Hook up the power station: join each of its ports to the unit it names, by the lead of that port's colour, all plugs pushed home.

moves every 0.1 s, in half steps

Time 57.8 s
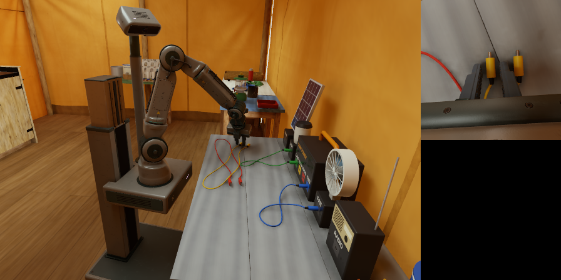C522 R539627554518588543592500461025e460522516

hold
hold
R501500498500500500475
hold
R500500500
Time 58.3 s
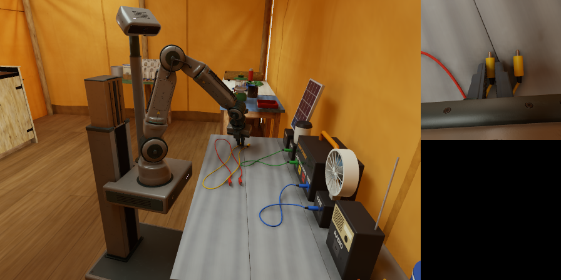C522 R539627554518588543592500461011e460522516

hold
R500494500
R502470501500506500500
R504446501500512500500
R516440502501524498500
R532452502501534498500
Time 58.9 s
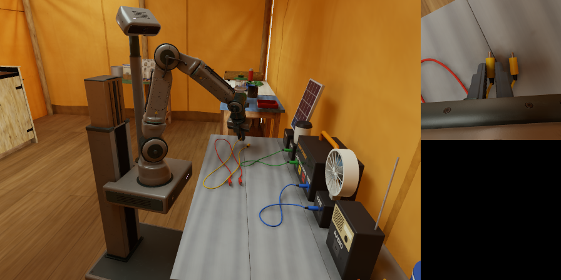C522 R539620554521588542589500455011e454520515

R545470504501538498500
R548486506500540500500
R551498506501540498500
R549500505501540498500
R550500503501540498500
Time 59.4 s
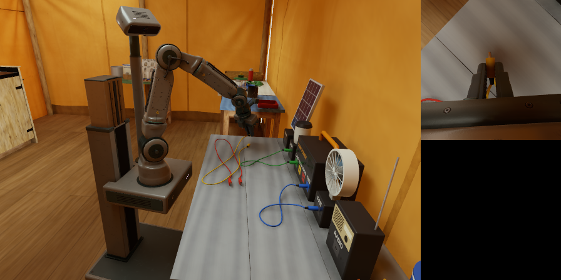C522 R552615555536588532566500425011e457521517

R549498505501540498500
R549498505501542498500
R550498503501542498500e521510539
R549500502501540498500
R548500504500540497500
